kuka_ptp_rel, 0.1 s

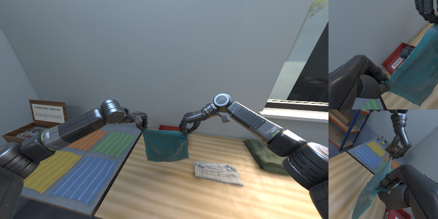R joints 87 24 -73 62 123 -74 -59, 545 -29 1113, -2 24 -97, -8 97 24, 0, tips 14 45 122, 23 56 125, 4 56 125, -12 50 122, -28 52 109. L joints 80 53 -66 107 62 -64 34, 547 197 1113, 20 -7 -98, -92 33 -21, 0, tips 15 -39 125, 21 -53 126, 2 -48 126, -13 -47 121, -27 -49 110. Torso joints 349. Base. Head 9 26. Camera 89 15 1471, 88 14 -45, 15 -99 0

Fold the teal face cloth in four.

; hold
